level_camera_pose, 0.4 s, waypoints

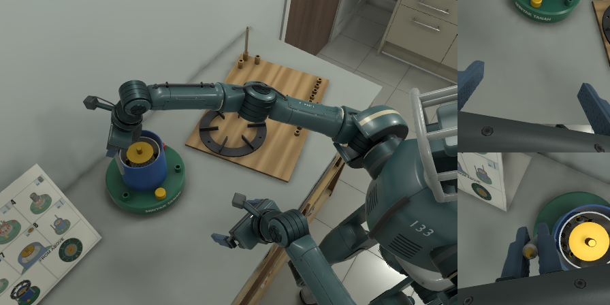R -283 828 605, -44 90 -2, -3 0 100, 11. L 28 867 429, -48 76 45, 68 0 73, 110. Base. Camera 1127, 1 81 59, 100 -2 0
R429707401456590498497500600011 L507717357452576545568500573110 B500500500

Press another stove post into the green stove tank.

R426728400456590498497500600000
